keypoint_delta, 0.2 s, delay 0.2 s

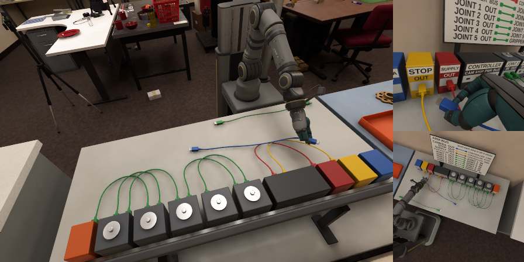R 351 525 421, 50 82 -28, -50 0 -87, 7, tips 14 25 104, 13 51 105, 6 37 54. Base. Camera 611, -7 72 69, 100 9 0

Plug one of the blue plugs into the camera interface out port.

R577498515474500455471500475t500504499i501496499m500500501 B500500500
